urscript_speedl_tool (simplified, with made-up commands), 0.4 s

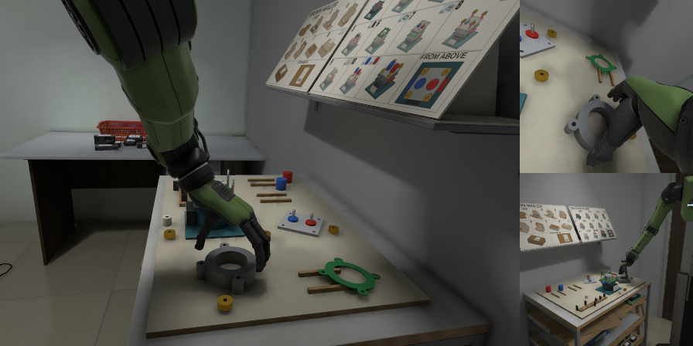R -31 315 515, 1 100 0, 96 -1 -26, 96, tips 15 -15 122, 21 109 123, 4 109 124, -12 110 120. Base. Camera 1193, 2 30 95, 100 -7 0

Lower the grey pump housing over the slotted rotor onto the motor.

speedl(in_tool([0.002, 0.002, 0.054, 0.02, 0.00, 0.13]), a=5)
rq_move(0)
set_thumb([0.000, 0.000, 0.000])
set_index([0.000, 0.000, 0.000])
set_middle([0.000, 0.000, 0.000])
set_ring([0.000, 0.000, 0.000])
set_base([0.000, 0.000, 0.000])
